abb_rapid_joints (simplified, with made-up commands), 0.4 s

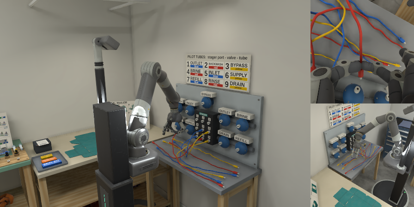R joints -10 17 15 115 -21 48 -93, 524 195 158, 12 4 -99, -35 94 -1, 0, tips 0 -14 158, 30 95 176, 0 7 162, -30 94 176. Torso joints 721. Base. Camera -611 -1155 810, 56 80 -23, 81 -58 -4
MoveAbsJ [-10.0,17.4,15.0,115.0,-20.7,48.2,-93.1], v10, fine, tool0;
g_MoveTo 0.0;
Set_thumb [0.0,-13.9,157.6];
Set_index [30.3,94.8,176.3];
Set_middle [0.0,6.9,161.8];
Set_ring [-30.3,94.3,176.2];
Set_torso [721.3];
Set_base [0.0,0.0,0.0];

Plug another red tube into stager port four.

MoveAbsJ [-11.0,18.5,9.6,110.0,-24.4,53.1,-81.0], v150, fine, tool0;
Set_thumb [0.0,-1.2,150.0];
Set_index [30.3,94.5,176.4];
Set_middle [0.0,-15.2,145.4];
Set_ring [-30.3,94.7,176.2];
